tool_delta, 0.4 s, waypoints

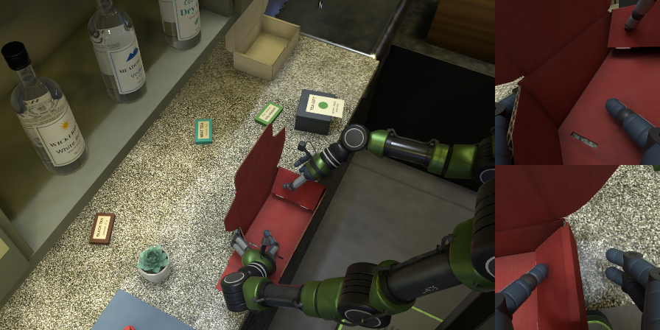R 135 1229 833, -51 82 27, 53 5 85, 65, tips 0 -42 145, 12 40 147, -12 40 147. L 14 1259 664, -13 33 94, 94 34 1, 65, tips 0 41 145, 12 -40 146, -12 -40 146. Base. Camera 1287, 0 82 58, 100 0 0

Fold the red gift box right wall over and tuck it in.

R500497513496502491487t500508500i500493500m500493500 L493506501500498502509t500510500i500504500m500500500 B500500500
